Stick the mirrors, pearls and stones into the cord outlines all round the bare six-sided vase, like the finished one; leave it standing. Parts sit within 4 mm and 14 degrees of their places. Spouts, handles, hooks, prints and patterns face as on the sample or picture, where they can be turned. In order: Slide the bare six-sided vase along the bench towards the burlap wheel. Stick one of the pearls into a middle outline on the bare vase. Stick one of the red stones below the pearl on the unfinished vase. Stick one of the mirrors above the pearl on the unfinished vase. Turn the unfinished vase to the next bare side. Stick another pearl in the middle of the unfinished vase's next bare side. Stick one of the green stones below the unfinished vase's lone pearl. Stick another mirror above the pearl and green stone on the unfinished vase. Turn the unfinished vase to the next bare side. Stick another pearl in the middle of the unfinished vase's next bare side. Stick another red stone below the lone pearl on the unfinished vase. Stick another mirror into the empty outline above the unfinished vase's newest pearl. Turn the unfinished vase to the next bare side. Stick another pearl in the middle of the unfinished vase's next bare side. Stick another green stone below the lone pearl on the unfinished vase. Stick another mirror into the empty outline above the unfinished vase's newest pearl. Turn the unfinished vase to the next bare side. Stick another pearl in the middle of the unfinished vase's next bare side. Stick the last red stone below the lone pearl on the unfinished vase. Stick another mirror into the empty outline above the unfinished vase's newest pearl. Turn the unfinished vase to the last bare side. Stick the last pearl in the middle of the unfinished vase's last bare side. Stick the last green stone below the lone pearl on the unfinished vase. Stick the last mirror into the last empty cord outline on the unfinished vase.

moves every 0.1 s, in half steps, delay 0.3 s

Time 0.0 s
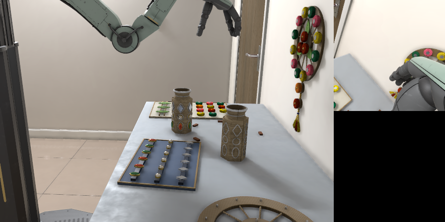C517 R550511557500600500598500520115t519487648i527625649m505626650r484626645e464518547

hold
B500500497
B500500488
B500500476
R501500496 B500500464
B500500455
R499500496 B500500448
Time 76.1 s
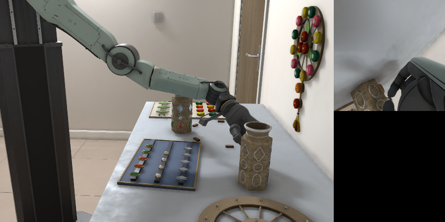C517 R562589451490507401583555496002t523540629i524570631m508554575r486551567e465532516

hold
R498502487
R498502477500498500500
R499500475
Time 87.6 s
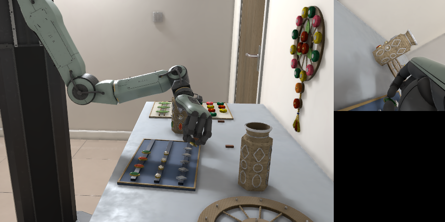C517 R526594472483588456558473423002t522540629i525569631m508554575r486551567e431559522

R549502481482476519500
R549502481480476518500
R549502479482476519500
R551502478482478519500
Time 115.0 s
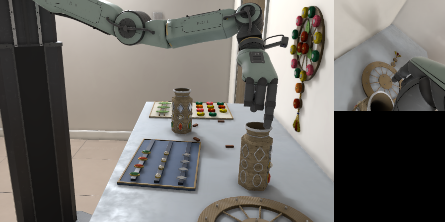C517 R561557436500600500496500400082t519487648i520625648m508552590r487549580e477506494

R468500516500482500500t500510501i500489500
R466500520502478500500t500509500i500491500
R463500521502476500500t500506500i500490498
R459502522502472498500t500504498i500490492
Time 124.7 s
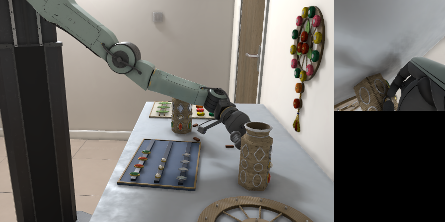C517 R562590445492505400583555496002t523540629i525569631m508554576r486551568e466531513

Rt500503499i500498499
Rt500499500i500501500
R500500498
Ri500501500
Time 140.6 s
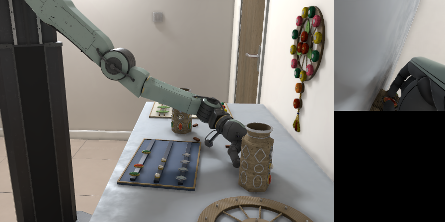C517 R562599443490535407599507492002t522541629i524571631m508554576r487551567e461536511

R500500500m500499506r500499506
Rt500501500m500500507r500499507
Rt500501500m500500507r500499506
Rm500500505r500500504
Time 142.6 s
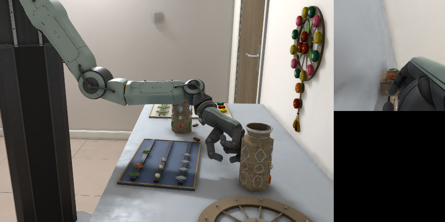C517 R542597450481573435590487459007t522538629i524575631m508552589r487549579e438554513

R463496513526520483500
R462496515526520483500
R462498517524522482500
R464498519524522482500
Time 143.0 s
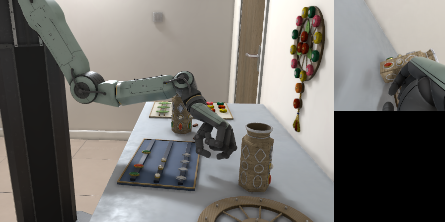C517 R534596454484587453581484443007t522538629i524575631m508552589r487549579e431558513

R465498522526520483500
R465500522526520483500
R465502524526520483500
R464502526526520483500
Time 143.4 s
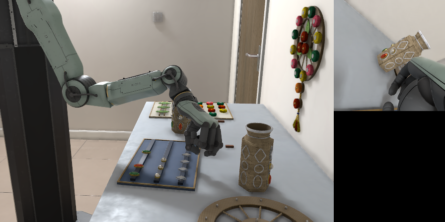C517 R526596459491596473568486429007t522538629i524575631m508552589r487549579e424562514

R466502528524520482500
R468502528524520482500
R471504525524518484500
R473504521521516486500
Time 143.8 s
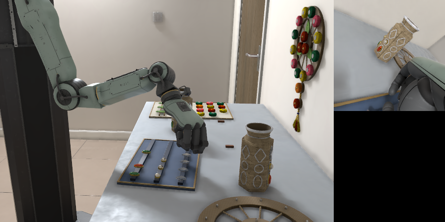C517 R518596465503600492555492417007t522538629i524575631m508552589r487549579e415565515

R483502513514510491500
R495500505
hold
hold
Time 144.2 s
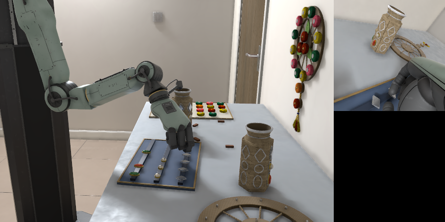C517 R513597471515599508543500410007t522538629i524575631m508552589r487549579e408566517

hold
R512504502
R524510505
R527518505500502500500
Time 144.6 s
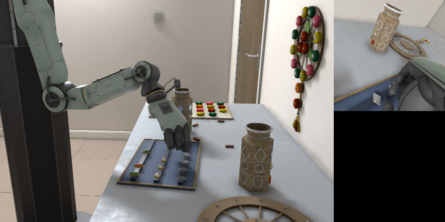C517 R512597472516598509543501410007t522538629i524575631m508552589r487549579e408566517

R522524504
R510522502
R502516500
R498508500
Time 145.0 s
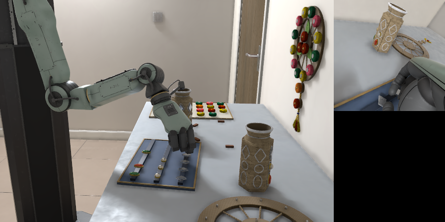C517 R517600473515598509542501409007t522538629i524575631m508552589r487549579e412566516

hold
hold
Rt500502500i500498500
R500500500t500505500i501495500
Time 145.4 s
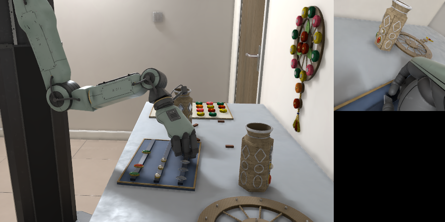C517 R518603473516598508542501409007t522538629i524575631m508552589r487549579e411566517

Ri501495500
Rt500499500i501495500
Ri500495500
Rt500501499i500498499
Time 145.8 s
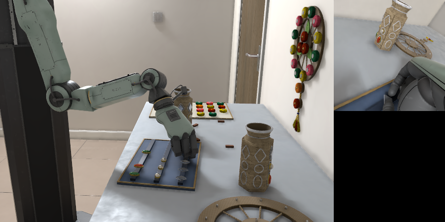C517 R518603473516598508542501409003t522540629i524571631m508552589r487549579e411566517

Rt500504498i500497497m500500497r500500498
Rt501507497i501495496m500500496r500500496
hold
Ri501494497m500500496r500500497
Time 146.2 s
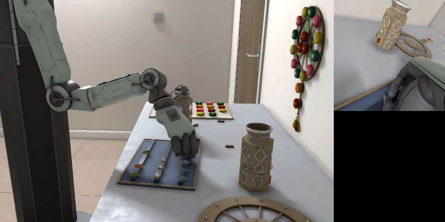C517 R518603473516598508542501409003t522539629i524570631m508552588r487549579e411566517

R500500500m500500496r500500497
Rm500500496r500500497
Rm500500496r500501497
R500500500502500502500m500500496r500501497
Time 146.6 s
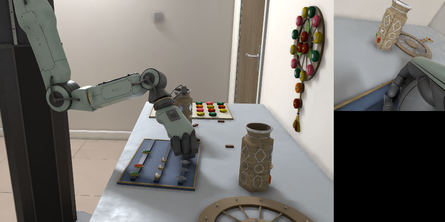C517 R518603473516598508542501409003t522539629i524570631m508553583r487549574e411566517

R500500498511500506500
R500496498519500508500m500501497r500501497
R500488498515500507500
R502482498505498505500
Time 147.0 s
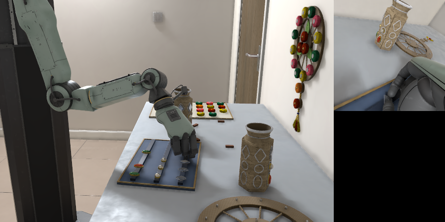C517 R518603473514598512542505409003t522539629i524570631m508553578r487550570e413565516

R504476499494490509500r500501499
R508472502487482516500
R516472501484478521500
R523474496481478523500
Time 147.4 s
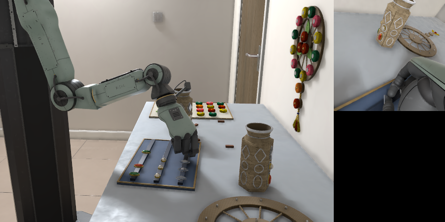C517 R518599473507598517544512411003t522539629i524570631m508554576r487551568e418564514

R528478491482478521500
R533482490482476521500
R535484491480476520500
R536486491480478520500
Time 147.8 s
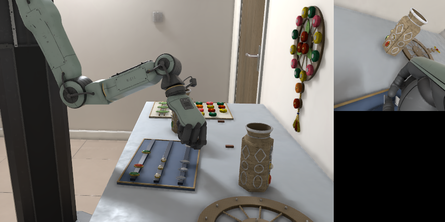C517 R522594471490599503557508418003t522539629i524570631m508554576r487552568e427560513

R536488493482478521500
R535488491482476521500
R535486491482476519500
R534486493482476519500
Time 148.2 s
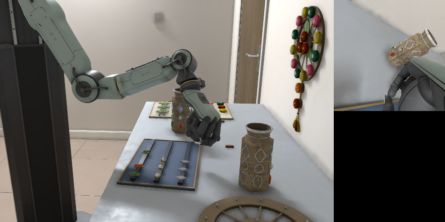C517 R529591468474596486569508428003t522539629i524570631m508554576r487552568e438554513

R532488492480478518500
R533488490480478518500
R533488490482476521500
R533488490482476521500
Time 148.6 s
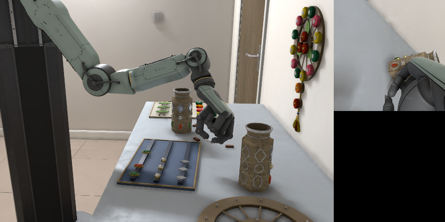C517 R536588466464587467580510440003t522539629i524570631m508554576r487552568e447549513

R532490492482478519500
R532490492482478519500
R533488490482476519500
R533488488482476519500
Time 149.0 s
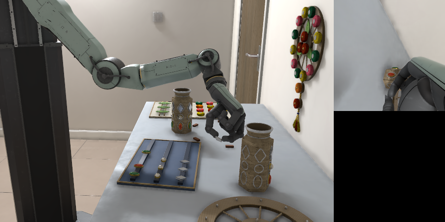C517 R543585463458575448587516453003t522539629i524570631m508554576r487552568e455543514

R535488487482478519500
R537488487482478519500t501508496i501495498
R537488487482476519500
R534492484482476521500
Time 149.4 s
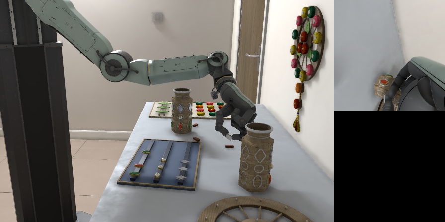C517 R550582459458560432591525466003t522539629i524570631m508554576r487552568e461536515

R528494483482476521500
R522498484482476519500
R517502485482476519500
R513502486482476519500
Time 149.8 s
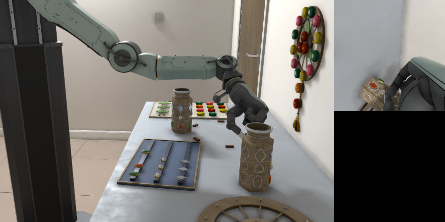C517 R558579455463542417591536478003t522540628i524570631m508554576r487552568e468529515

R509504485482476521500
R503510484482478521500
R501512484482480517500
R499512485485482513500
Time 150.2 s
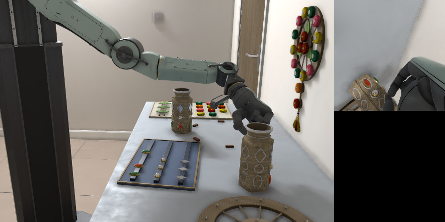C517 R562579452474525407587547488003t522540628i524570632m508554576r487552568e469528515

R498508491492488509500
hold
R500498500
hold
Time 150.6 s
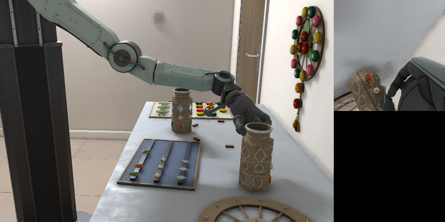C517 R562580448484513402583556494003t522540628i524570632m508554576r487552568e466531515

R500500498
R500500490t500506497i501494497
R498500481
R498500479500498498500
R500500480
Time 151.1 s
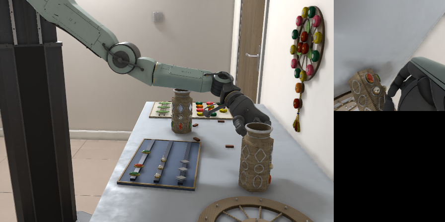C517 R562580448484513402583555494003t522540628i524570632m508554576r487552568e466531514

R499500485500500500500
R500500492
R499500496
R499500496
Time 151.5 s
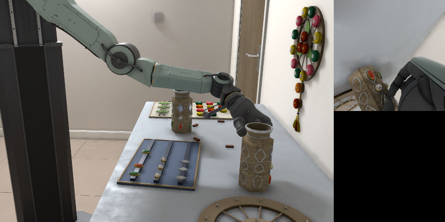C517 R562580444485513402583555494003t522540628i524570631m508554576r487552568e466531512

hold
Rt501505498i501495498
R500500498t500502499i500498499
R500500498t500499500i500501500
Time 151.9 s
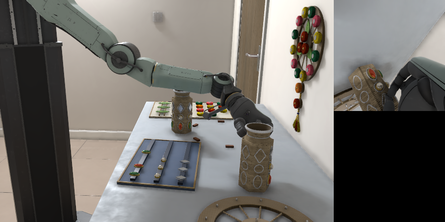C517 R562580443485513402583555494003t522540628i524570631m508554576r487552568e466531512

hold
Rt500499500i500502500
Rt500499500i499503500m500499504r500499503
Rt501500500m500499508r500497507
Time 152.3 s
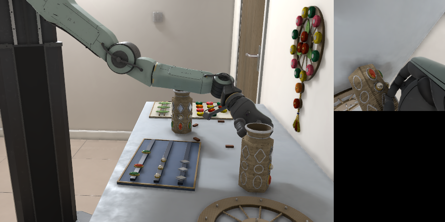C517 R562580442485513402583555494004t522539628i524571631m508554576r487552568e466531512

Rm500498509r500497508
Rt500501500m499500507r500499507
Rm499500505r500500505
Rm500500503
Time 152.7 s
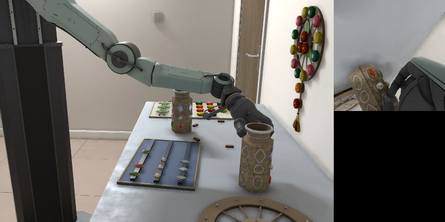C517 R562580442485513402583555494005t522539628i524573631m508552584r487549574e466531512

Rt500499500i500501499m500501502
R500496510502502498500m500501501
R500492520505504495500
R500482520512510490500
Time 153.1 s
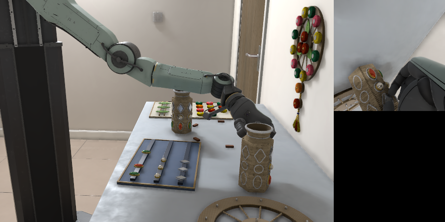C517 R562580442485513402583555494005t522539628i524574631m508552588r487549579e466531512

R502472513522514484500m500500501r500500501
R503466507526516481500
R501466504526518481500
R501466506526520481500
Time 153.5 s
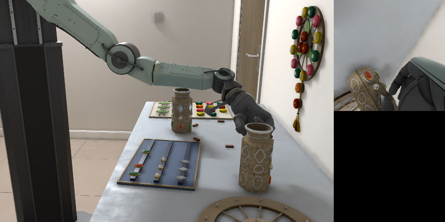C517 R562577446480524405587549494006t522538628i524575630m508552589r487549579e465531513

R500466508526518481500
R501466506524518480500
R500468502524518480500
R500468500526518481500
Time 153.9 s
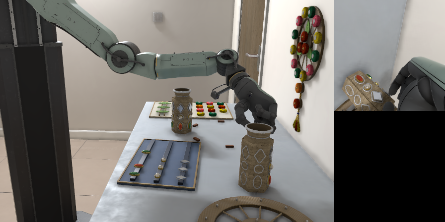C517 R562571448473546415592537490007t522538628i524575630m508552590r487549580e466530511

R498472498526518481500
R499474496526518481500
R498476491526518483500
R498478489524518482500
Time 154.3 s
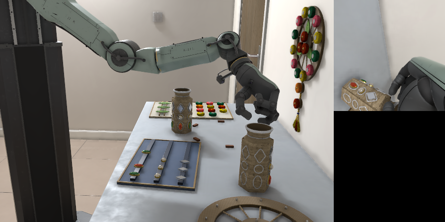C517 R562565449471565430595525484007t522538628i524575630m508552590r487549580e467529508

R499480485524518480500
R499484484526518481500
R498484479526518481500
R496490477526518481500
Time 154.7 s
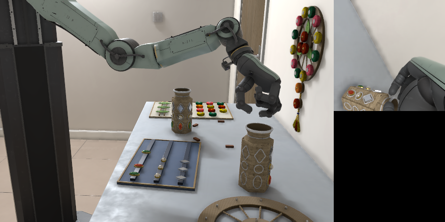C517 R562560448474583451595514473007t522538628i524575630m508552590r487549580e467527503

R495490473526518481500
R496492471524518480500
R496496469524518480500
R496498467526516481500
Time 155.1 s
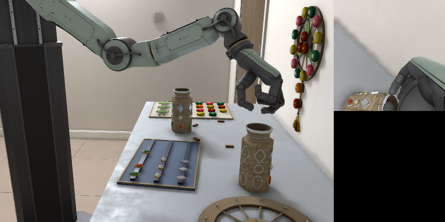C517 R562558444480593469593507464007t522538628i524575630m508552590r487549580e466526496

R497498465527516479500
R496498467524516480500
R496500471522516484500
R498500481512510490500
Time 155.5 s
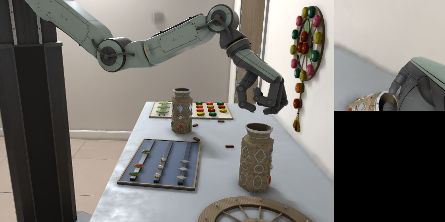C517 R562558438492599490588502453007t522538628i524575630m508552590r487549580e463526488

hold
hold
R500500502500500500500
hold
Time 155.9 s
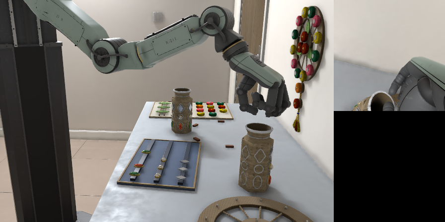C517 R561558434500600500584500446007t522538628i524575630m508552590r487549580e461526485

Rt500499502i500502503m500500501
Rt501492510i498512513m499501513r500499506
Rt501476519i498529519m498511537r499501528
Rt502459517i502541514m498545553r497532558
Rt500463509i503534504m498569543r497565556
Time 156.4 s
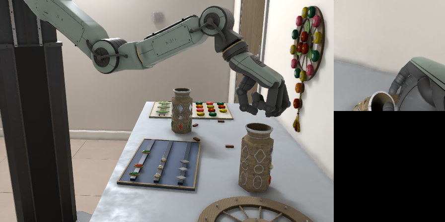C517 R561558434500600500584500446008t522537630i524577633m508552591r487548580e461526485

Rt497475500i505518499m499558519r499565532
Rt496489498m500529503r500540506
Rm500510499r500518498
Rr500511498
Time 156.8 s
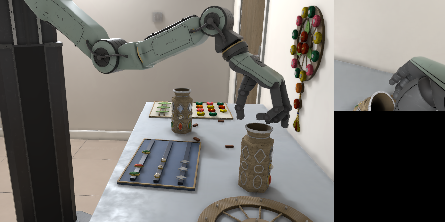C517 R561558434500600500584500446110t522491649i525624649m505616651r484605647e461526485

hold
Rt500506501i500498500m500498500r500498500
R498512500t500509501i500495500m500494500r500492500
R498524500t500508501i500493500m500491500r500489500
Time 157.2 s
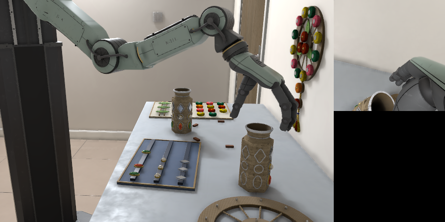C517 R561558434500600500584500446115t520487647i527623650m505626650r484624645e461526485

R500534500t500506500i501494499m500490500r500495500
R500538500t500505500m500495500r500495500
R498540500t500505500i500500499m500495500r500495500
R500538500t500505500i500498499m500495500r500495500
